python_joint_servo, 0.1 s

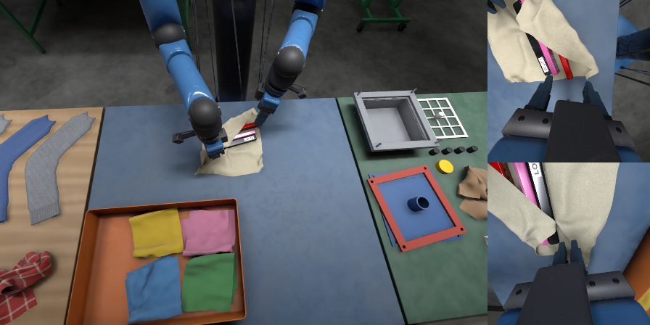R joints -24 5 97 3 -102 -87, 429 -50 44, -2 4 -100, 93 37 0, 11. L joints -18 -21 128 11 -101 -81, 294 101 80, 3 -21 -98, -98 19 -7, 61. Torso joints 730. Base. Camera 738 10 704, -39 5 -92, 0 100 6
right.servo_j([-0.417, 0.087, 1.698, 0.045, -1.785, -1.521])
right.gripper.move(0.011)
left.servo_j([-0.316, -0.370, 2.231, 0.197, -1.761, -1.408])
left.gripper.move(0.061)
torso.move(0.730)
base.move(0.000, 0.000, 0.000)

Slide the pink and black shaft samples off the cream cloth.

right.servo_j([-0.424, 0.084, 1.683, 0.025, -1.761, -1.519])
left.servo_j([-0.359, -0.336, 2.219, 0.145, -1.790, -1.246])
left.gripper.move(0.063)
